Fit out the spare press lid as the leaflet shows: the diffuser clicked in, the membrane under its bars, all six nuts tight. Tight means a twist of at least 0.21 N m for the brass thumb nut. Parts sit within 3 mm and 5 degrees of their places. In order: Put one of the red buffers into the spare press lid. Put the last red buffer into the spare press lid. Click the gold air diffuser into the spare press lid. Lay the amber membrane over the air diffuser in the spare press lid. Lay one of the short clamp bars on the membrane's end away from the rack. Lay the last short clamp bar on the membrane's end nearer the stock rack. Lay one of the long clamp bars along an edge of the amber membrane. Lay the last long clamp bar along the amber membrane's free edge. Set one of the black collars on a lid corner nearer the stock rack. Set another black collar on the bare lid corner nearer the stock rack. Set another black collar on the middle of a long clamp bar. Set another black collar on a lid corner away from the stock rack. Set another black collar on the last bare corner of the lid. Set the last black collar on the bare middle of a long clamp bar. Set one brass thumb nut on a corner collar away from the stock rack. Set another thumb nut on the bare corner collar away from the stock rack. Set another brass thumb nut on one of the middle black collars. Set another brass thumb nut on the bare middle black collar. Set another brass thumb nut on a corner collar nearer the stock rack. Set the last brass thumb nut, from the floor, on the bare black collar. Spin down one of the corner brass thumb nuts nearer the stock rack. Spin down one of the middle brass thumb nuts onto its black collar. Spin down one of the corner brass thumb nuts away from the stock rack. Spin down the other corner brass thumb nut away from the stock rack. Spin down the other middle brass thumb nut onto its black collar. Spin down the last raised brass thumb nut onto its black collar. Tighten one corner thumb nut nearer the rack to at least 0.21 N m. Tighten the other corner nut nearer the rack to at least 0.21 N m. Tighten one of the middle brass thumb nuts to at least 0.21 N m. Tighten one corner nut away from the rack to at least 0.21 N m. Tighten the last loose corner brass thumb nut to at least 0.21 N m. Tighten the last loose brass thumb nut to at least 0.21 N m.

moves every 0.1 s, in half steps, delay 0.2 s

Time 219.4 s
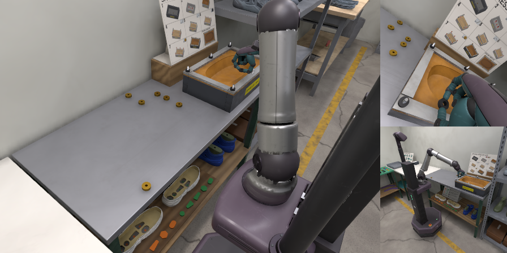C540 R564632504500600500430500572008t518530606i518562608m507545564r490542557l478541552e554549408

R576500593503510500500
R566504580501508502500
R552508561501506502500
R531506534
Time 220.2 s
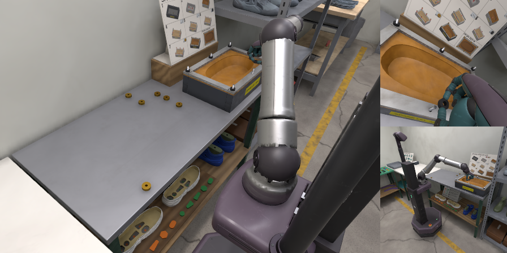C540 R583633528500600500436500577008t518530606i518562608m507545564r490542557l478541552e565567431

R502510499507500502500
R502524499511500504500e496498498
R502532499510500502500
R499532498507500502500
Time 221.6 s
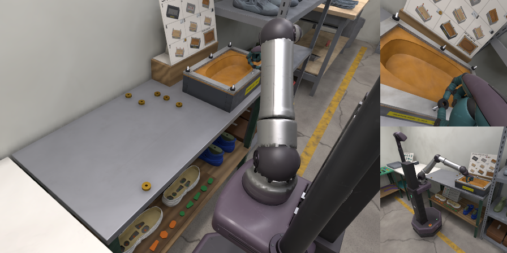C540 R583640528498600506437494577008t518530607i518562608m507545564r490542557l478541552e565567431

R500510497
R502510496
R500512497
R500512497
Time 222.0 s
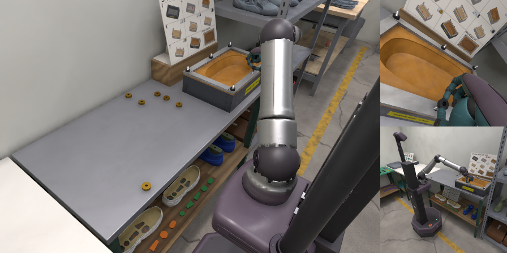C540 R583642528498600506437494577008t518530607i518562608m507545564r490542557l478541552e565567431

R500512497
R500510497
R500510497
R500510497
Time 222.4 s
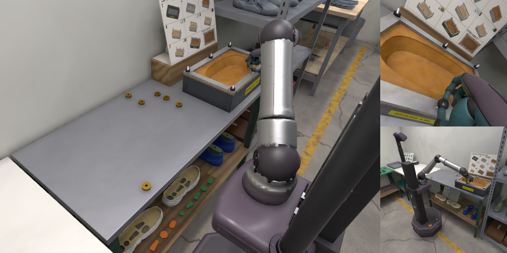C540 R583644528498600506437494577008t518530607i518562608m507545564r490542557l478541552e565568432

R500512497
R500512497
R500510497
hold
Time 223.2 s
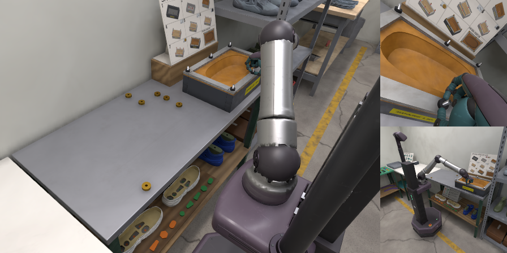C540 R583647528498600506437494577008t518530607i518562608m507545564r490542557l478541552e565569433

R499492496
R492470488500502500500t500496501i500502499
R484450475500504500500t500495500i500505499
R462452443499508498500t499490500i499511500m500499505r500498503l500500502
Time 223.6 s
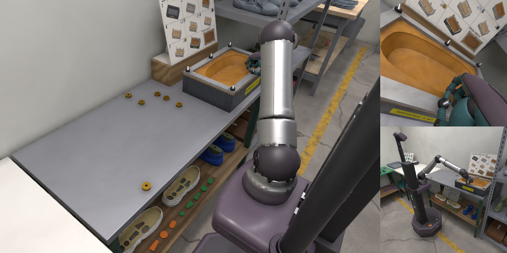C540 R583647528498600506437494577010t518529607i518564608m507545564r490542557l478541552e565568432

R442472413499512498500t499493499i499509500m500500506r500497504l500500503
R426488395497516500500t499496499i499505500m500500506r500499506l500499503
R422496387497516500500t499500500m499500505l500500503e450428395
R421498386497516500500m499499504r500501503l501498503e458436392
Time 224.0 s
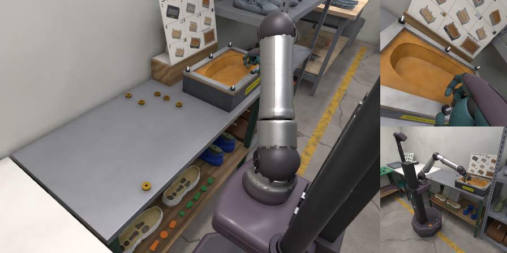C540 R577640520499600505440495580023t517520607i517573608m507544568r490540560l478541554e560559423

R421500386497516500500r500500502l501498503
R421498386497518500500r500500502
R424498386497518500500l500500501
R421498386497518500500
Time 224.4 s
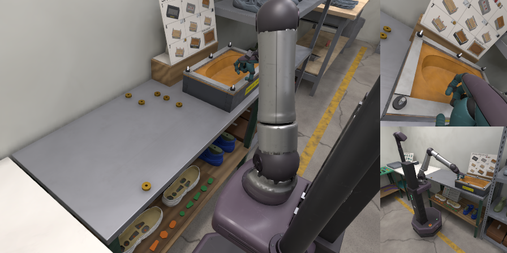C540 R563640500499600504449496586024t517520607i517574607m506543574r490540565l479539558e553547404

R422500387497516500500l500500501
R427500396497514500500
R434500404497514500500
R440500412497514500500
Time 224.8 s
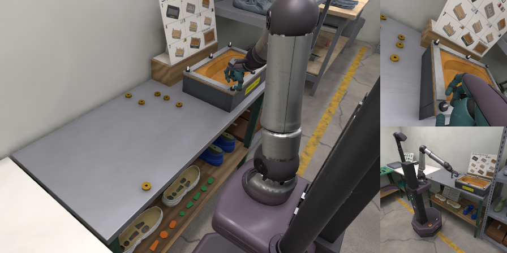C540 R549640480500600503459497591024t517520607i517574607m506543574r490540566l479539559e553540383

R444500419498512501500
R448500426498512501500
R449500428498510501500
R446498425497512500500
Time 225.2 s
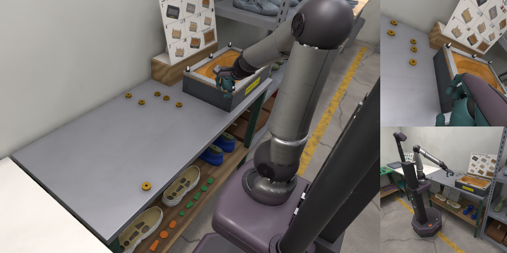C540 R538640464500600502467498594024t517520607i517574607m506543574r490540566l479539560e562538367

R444498419499512498500
R438498411500512500500
R431498401500512500500
R426498395498512501500
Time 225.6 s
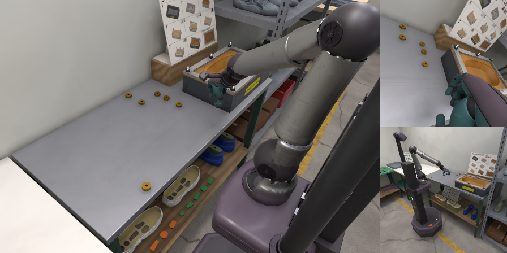C540 R528640450500600501473499596024t517520607i517574607m506543574r490540566l479539560e571538359

R424500392498510501500
R422504390498508501500
R422508387498508501500
R424514389
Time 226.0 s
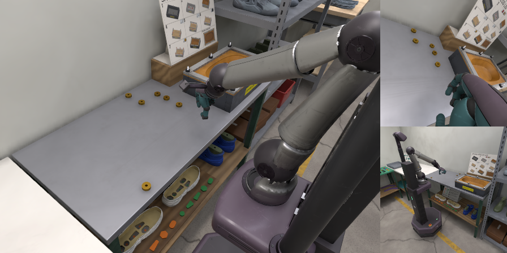C540 R515640432500600501479499598024t517520607i517574607m506543574r490540566l479539560e576539354

R422522390497504500500
R424532392497504500500
R424538392
R426544392
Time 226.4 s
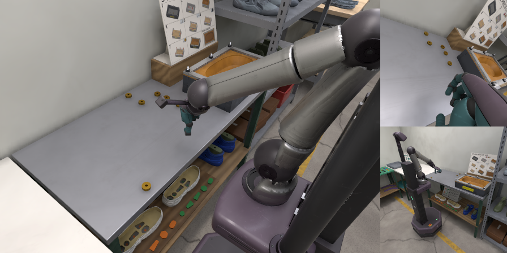C540 R502642412500600501483499599024t517520607i517574607m506543574r490540566l479539560e575539357

R426546395
R427546396
R429546398
R442550413
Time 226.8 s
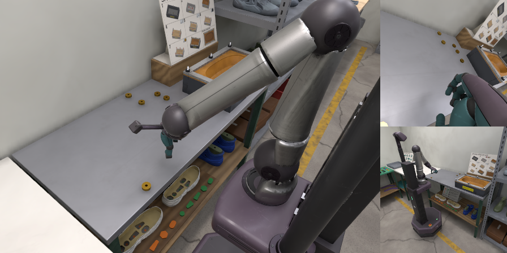C540 R488649393500600501484499599024t517520607i517574607m506543574r490540566l479539560e560538368

R458554436
R476542463
R491524484
hold
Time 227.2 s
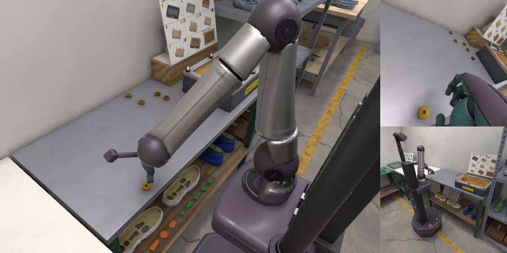C540 R477658377500600501484499599024t517520607i517574607m506543574r490540566l479539560e539542374

hold
hold
hold
hold
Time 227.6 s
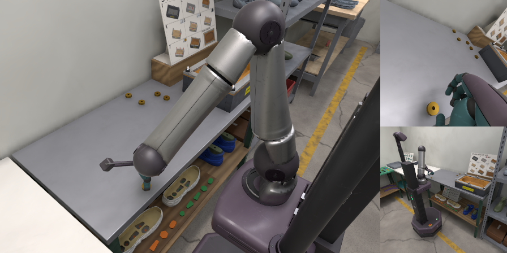C540 R475661375500600500484500599024t517520607i517574607m506543574r490540566l479539560e534543374

hold
R504498502
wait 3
R503518503
R503538503
R503556503
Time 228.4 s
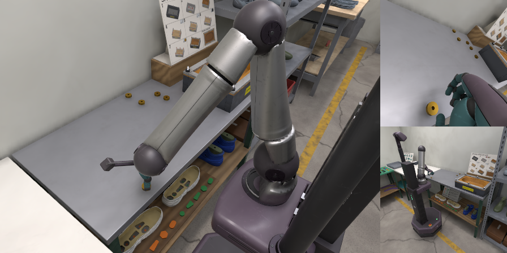C540 R476661375500600500484500599024t517520607i517574607m506543574r490540566l479539560e534543374

R503558503t500505500i500495500
R504552502
R504540502i501495500
R503524500t501502500i501495500
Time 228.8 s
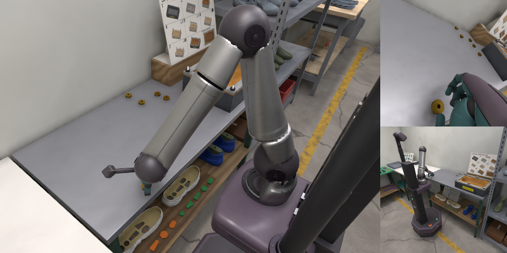C540 R475670376500600500484500599022t517521607i517573607m506543574r490540566l479539560e527546375

Rt500497500i500495500
Rt500497500i499500500
Rt500501499i500499499m500500499r500500499l500501499
Rt500503499i500498499m501500497r500500497l501500498
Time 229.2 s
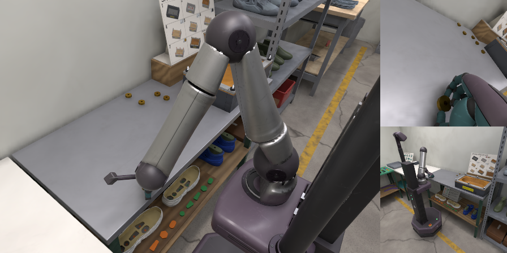C540 R476675376500600500484500599016t517524607i517567608m506543574r490540566l479539560e522549375

R503498500l501500497
Rt500502500m500500497r500500497
R504494502i500497500l500501498
R505472506m500501498r500501498
R512446514t500502499l500501499
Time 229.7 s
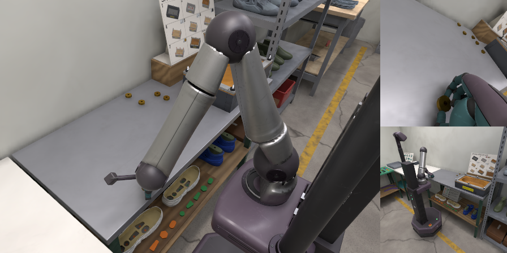C540 R476675376500600500484500599015t517525606i517566607m507543570r490540563l479539557e522549375

R528430539
R547430565
R561434584
R568440592
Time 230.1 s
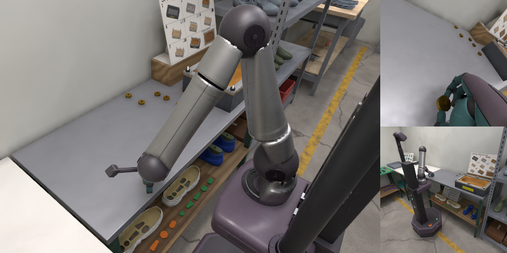C540 R477668378500600500484500599014t517526606i517566608m506544569r490541561l479540555e531545375

R568442595i501496498r500500499l500500499
R568444595m500500499r500501499
R568442595t500502499i501495498m500500498r500501498l500500499
R570442595m500500498l500500499
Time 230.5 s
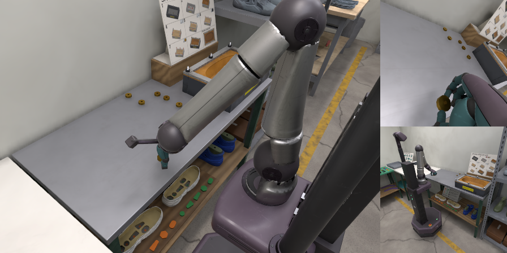C540 R488657394500600500484500599014t517526606i517566608m506544568r490541561l479540555e553538371

R569444596m500500498r499501498l500501498
R569444596t500502499m500500498
R569444596
R569442596
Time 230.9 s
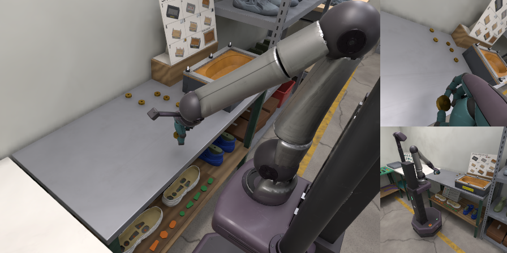C540 R500647411500600500484500599014t517526606i518566608m507544566r490542559l478541553e571538361

R569444596
R570450598
R570460601
R573474604
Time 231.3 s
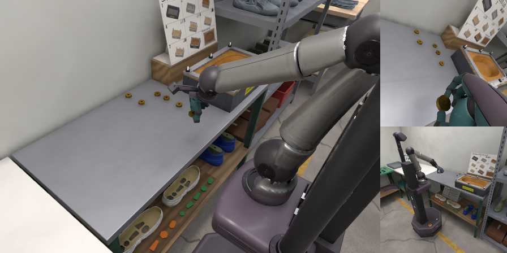C540 R512637428500600500484500599013t517526607i518566608m507544565r489542558l478541553e578540353

R574486605
R575494607
R577498605
R577500605
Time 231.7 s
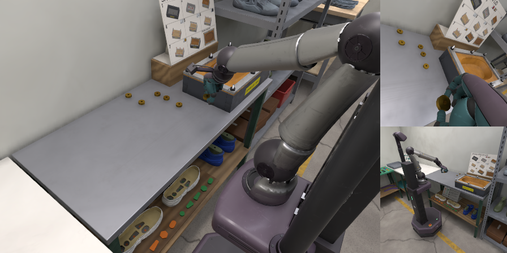C540 R525632446500600499484501599013t517526607i518566608m507544565r489542558l478541553e576539354

R577500605
R575498607
R575498607
R573500601
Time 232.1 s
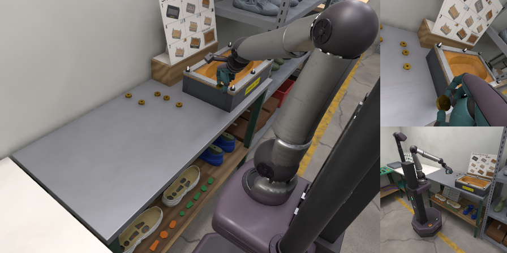C540 R538632464500600499484501599013t517526607i518566608m507544565r489542558l478541553e566538363

R563504586
R549508566
R529506541
hold
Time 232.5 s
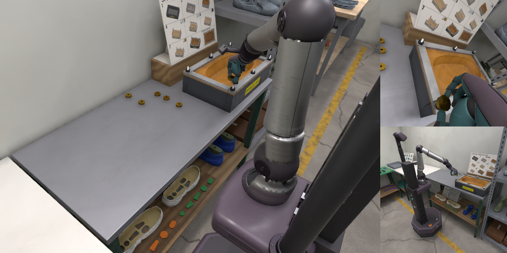C540 R550632482500600499484501599013t517526607i518566608m507544565r489542558l478541553e555539378

hold
hold
R500500497
hold
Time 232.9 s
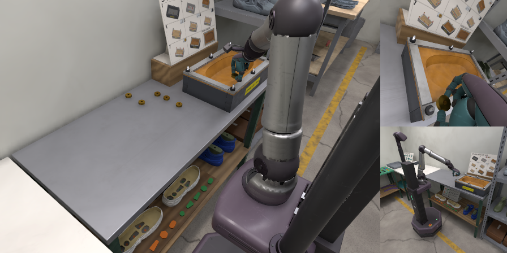C540 R554633488500600500484500599013t517526607i518566608m507544565r489542558l478541553e554540383

hold
R500498497
R499500496
hold
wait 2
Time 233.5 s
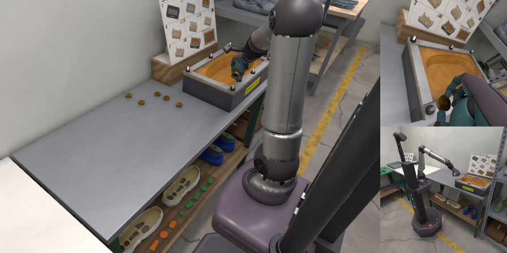C540 R554633487500600500484500599013t517526607i518566608m507544565r489542558l478541553e554540383

R504512499
R506526500
R506536500
R504534499
R503522497
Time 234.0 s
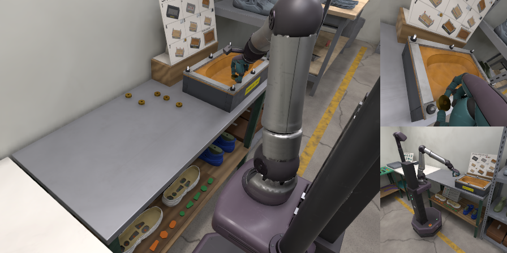C540 R554635487500600500484500599013t517526607i518566608m507544565r489542558l478541553e554540384

hold
hold
hold
R502500499
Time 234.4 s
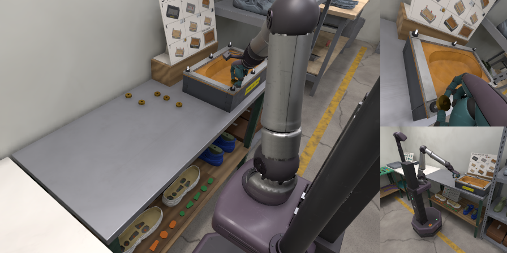C540 R555640487500600500484500599013t517526607i518566608m507544565r489542558l478541553e554541387

R502502499
R503504500
R500508500
R500510500
R500512500
R502512499
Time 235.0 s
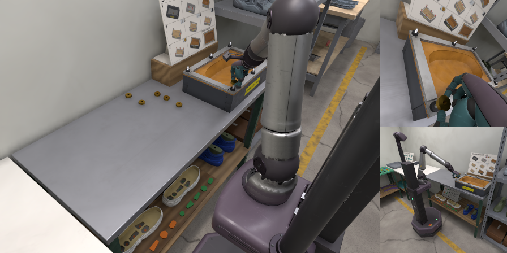C540 R555641487500600500484500599013t517526607i518566608m507544565r489542558l478541553e554541387

R502512499
R502512499
R502508499
hold
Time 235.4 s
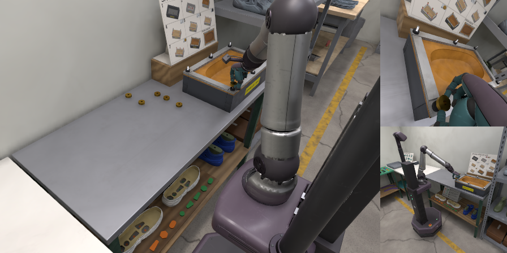C540 R555643487500600500484500599013t517526607i518566608m507544565r489542558l478541553e554541389

hold
Ri500496498r500500499
R500500500t500501500i500499500
R500498500t500499500i500501500r500500501
R497494500r500500501
R484482500t500497500i500503500
